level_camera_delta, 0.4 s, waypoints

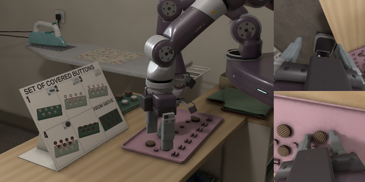R 98 699 1536, -28 96 4, 16 1 99, 51. L 57 464 985, 0 100 0, -33 0 95, 94. Base. Camera 1503, 0 33 94, 100 0 0

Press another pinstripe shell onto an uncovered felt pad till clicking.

R500503500500500500500 L500500500500500500500 B500500501
